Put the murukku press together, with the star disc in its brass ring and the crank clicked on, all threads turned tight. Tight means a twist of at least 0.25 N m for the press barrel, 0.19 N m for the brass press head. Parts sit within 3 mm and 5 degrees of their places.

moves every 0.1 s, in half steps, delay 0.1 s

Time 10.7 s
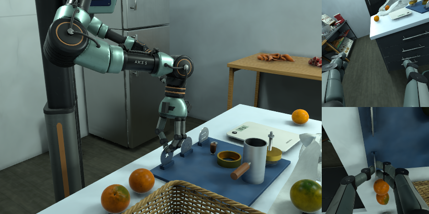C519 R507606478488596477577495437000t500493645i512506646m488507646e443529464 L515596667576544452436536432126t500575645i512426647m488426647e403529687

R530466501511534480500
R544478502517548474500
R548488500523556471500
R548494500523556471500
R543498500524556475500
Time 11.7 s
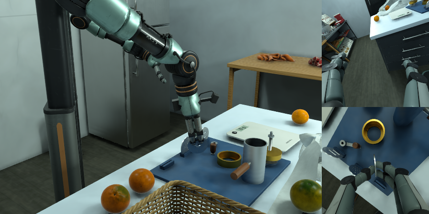C519 R528601479522597512499512401000t500493645i512506646m488506646e459496444 L515596667576544452436536432126t500575645i512426647m488426647e403529687

R539504501538552487500
R541504501540552488500
R543506500544552491500
R546506501545548493500
R548508502543546495500
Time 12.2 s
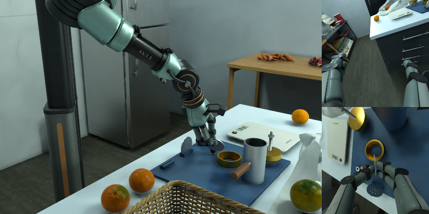C519 R539602480540586531459547422000t500493645i512506646m488506646e455502446 L515596667576544452436536432126t500575645i512426647m488426647e403529687

R546508503542540498500
R538506504534530499500
R529504503522520500500
R514502503510510498500
R503500501
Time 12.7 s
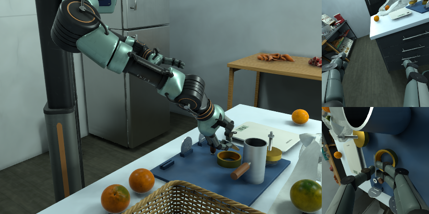C519 R550604480551575541441566453000t500493645i512506646m488506646e452517454 L515596667576544453436536432126t500575645i512426647m488426647e403529687

hold
hold
R495504498498500501500
R495512498499500503500
R496522500499500503500
R498526501
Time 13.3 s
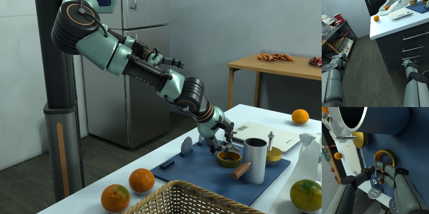C519 R550605480551575541441566453000t500493645i512506646m488506646e452519455 L515596667576544452436536432126t500575645i512426647m488426647e403529687

R501526502498500501500
R501522502
R501514502
R499508503t500511495i500491496m500491496
Rt500504499i500497499m500497499
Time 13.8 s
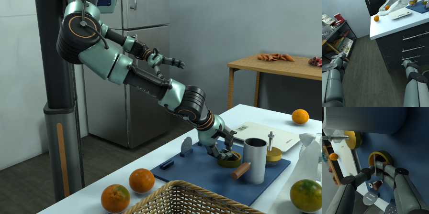C519 R550611480551576541441565452000t500493645i512506646m488506646e452526460 L515596667576544452436536432126t500575645i512426647m488426647e403529687

Rt500499500i500501500m500501500
Rt500498500i500502500m500502500
Rt500497500i500503500m500503500
Rt500497500i500503500m500503500
hold
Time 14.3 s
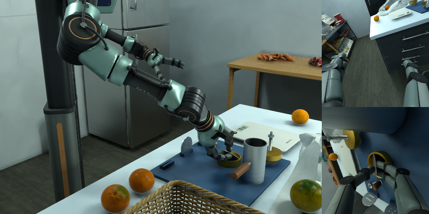C519 R550612480551576541441565452002t500490645i512509647m488509647e452526460 L515596667576544452436536432126t500575645i512426647m488426647e403529687

hold
Ri500502500
Rm500501500
Rm500501499
Ri500501500
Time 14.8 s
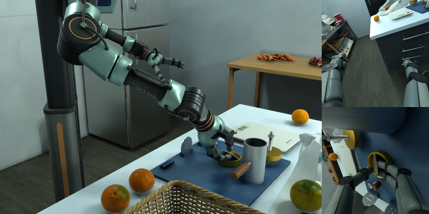C519 R550612481551576541441565452006t500488645i512511647m488511647e452526460 L515596667576544452436536432126t500575645i512426647m488426647e403529687

Rm500501500
hold
hold
R497496499
R497494497i500501500
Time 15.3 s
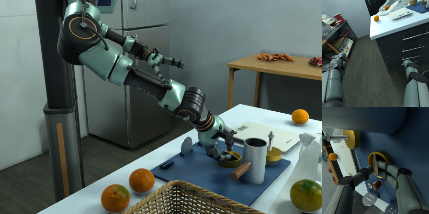C519 R550612480551576541441565452006t500488645i512511646m488511646e452526460 L515596667576544452436536432126t500575645i512426647m488426647e403529687

R491492495
R487494490t500496500i500504500m500504500
R484494487t500487500i500512500m500512500
R482494488t500479500i500520500m500520500
R480490487t500477500i500522500m500522500
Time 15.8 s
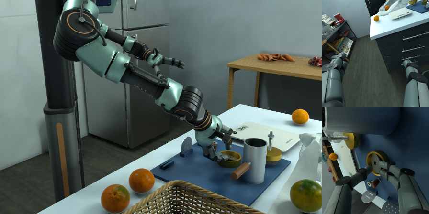C519 R547610478551576541441565452021t500481646i512519646m488518646e451523458 L515596667576544452436536432126t500575645i512426647m488426647e403529687

R479484485i500517500m500517500
R483472485
R485464489
R491468495i500501500
R495474498
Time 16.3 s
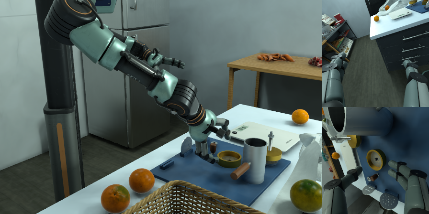C519 R543605475551576540441565452060t500461645i512538646m488538646e451513451 L515596667576544452436536432126t500575645i512426647m488426647e403529687

hold
R498494501
hold
hold
R501492502492490497500t500496500i500504500m500504500
R504484505484476491500t500492500i500508500m500508500
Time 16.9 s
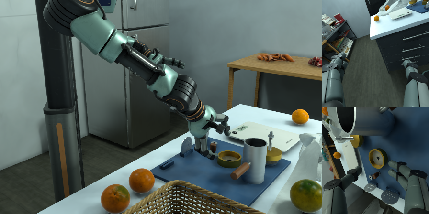C519 R543602475550576541441565452060t500461645i512538646m488538646e452507448 L515596667576544452436536432126t500575645i512426647m488426647e403529687

R508474510468456485500
R511468511457440479500
R513464512451428474500
R515464509446420474500
R514468507449420475500
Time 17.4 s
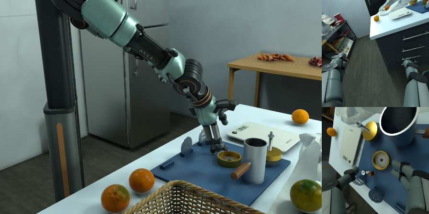C519 R546595477545581537485547413075t500453645i512545646m488546646e458498445 L515596667576544452436536432126t500575645i512426647m488426647e403529687

R515470505451420479500
R517472504453418480500
R518472501455416479500
R515476500456414481500
R516476498456412481500
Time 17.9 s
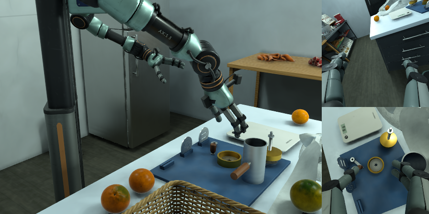C519 R550589477536588530557504418075t500453645i512546646m488546646e465491444 L515596667576544452436536432126t500575645i512426647m488426647e403529687

R518478497459412484500
R519480494460412486500
R519482494462410487500
R521482494462408487500
R520484492465408488500
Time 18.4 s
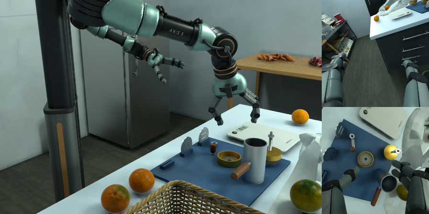C519 R555584476527594523596475488075t500453645i512546646m488546646e465502447 L515596667576544453436536432126t500575645i512426647m488426647e403529687

R520486490466406490500
R519488488469406493500
R520490485470404495500
R521492483473404496500
R520494481474404495500
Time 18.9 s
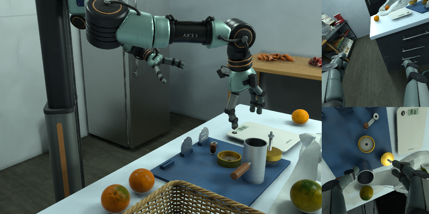C519 R560581473518597515569477569075t500453645i512546646m488546646e470516454 L515596667576544453436536432126t500575645i512426647m488426647e403529687

R518496480475404497500
R517498478476402499500
R514502475479402502500
R510506472482400503500
R505510470484404504500
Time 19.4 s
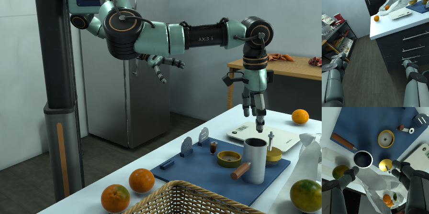C519 R565581466509599507491493599075t500453645i512546646m488546646e480524462 L515596667576544453436536432126t500575645i512426647m488426647e403529687

R503512469485402506500
R496514469487410505500
R490516476491424506500
R489514483493454505500
R493508494496482501500
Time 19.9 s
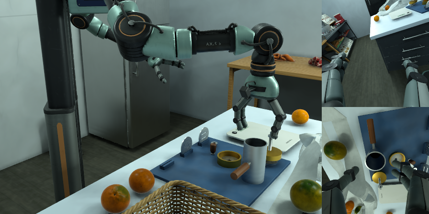C519 R565585459500600501425500566075t500453645i512546646m488546646e485526467 L515596667576544452436536432126t500575645i512426647m488426647e403529687

R497504499
hold
hold
hold
R497512503
R497532503
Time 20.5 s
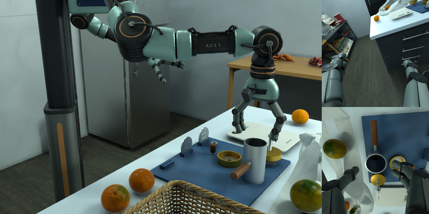C519 R565587459500600500423500563075t500453645i512546646m488546646e485527468 L515596667576544452436536432126t500575645i512426647m488426647e403529687

R496562501
R497582499
R498584501
R498574501t500504500i500495500m500495500
R498552501t500505500
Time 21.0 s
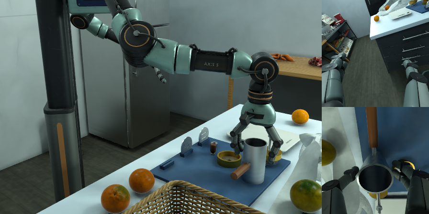C519 R564605459500600500423500563075t500453645i512546646m488546646e487532474 L515596667576544453436536432126t500575645i512426647m488426647e403529687

R496536501t500505500i500495500m500495500
R497522499t500505500i500495500m500495500
R498512501t500505500i500495500m500495500
Rt500499500i500495500m500495500
Rt500498500i500495500m500495500
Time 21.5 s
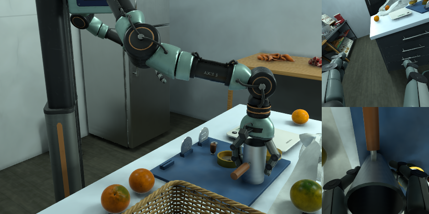C519 R564612459500600500423500563060t500461645i512538646m488538646e490533478 L515596667576544452436536432126t500575645i512426647m488426647e403529687

Ri500495500m500495500
Ri500495500m500495500
Rt500501500i500499500m500499500
Rt500515498i500491498m500491498
Rt500528494i500481496m500481496
Rt500534489i500473492m500473492
Ri500473492
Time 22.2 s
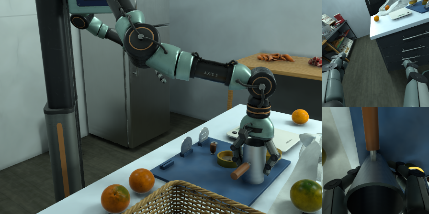C519 R564612459500600500423500564053t500463645i512534646m488533646e490534478 L515596667576544452436536432126t500575645i512426647m488426647e403529687

Rt500534488i500470491m500471491
Rt500533489
hold
R497498499500500500500
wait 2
R497492499
R496482501499498498500
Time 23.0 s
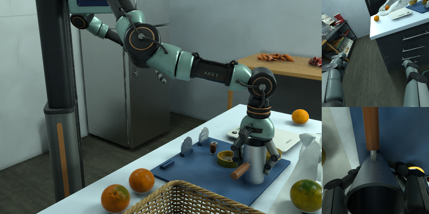C519 R564612459500600500423500563052t500464645i512533646m488533646e490533478 L515596667576544452436536432126t500575645i512426647m488426647e403529687

R490460517498486494500
R479444539494470491500
R465442562493456488500
R455448576490446487500
R454464579491448489500
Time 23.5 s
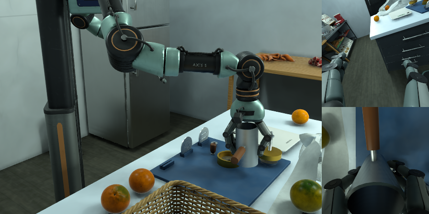C519 R560602468507600497410508544052t500464645i512533646m488532646e478534472 L515596667576544452436536432126t500575645i512426647m488426647e403529687

R461478574492456490500
R471496557493468492500
R481510538496478495500
R489516520497488499500
R494510507
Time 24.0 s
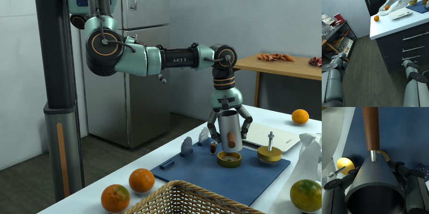C519 R552601482516599494402516513052t500464645i512533646m488532646e465537471 L515596667576544452436536432126t500575645i512426647m488426647e403529687

R498504501
hold
R498496501
hold
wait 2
R494504500
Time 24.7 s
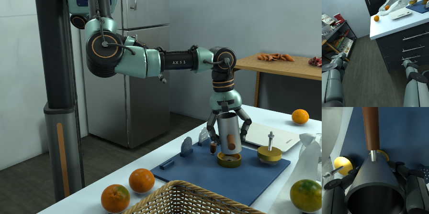C519 R552602483516599494402516512052t500464645i512533646m488532646e465538473 L515596667576544452436536432126t500575645i512426647m488426647e403529687

R491512504
R493516503
R496512501
R497508499
R496504500
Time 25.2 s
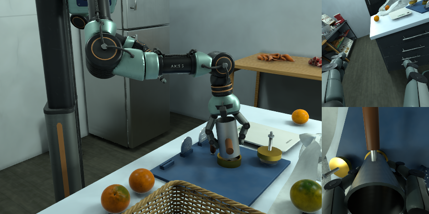C519 R551606483515599494402516512052t500464645i512533646m488532646e464539474 L515596667576544452436536432126t500575645i512426647m488426647e403529687

R494502502
R494500502499500503500
R498502501500500506500
R499504498504500509500
R501508497506500515500
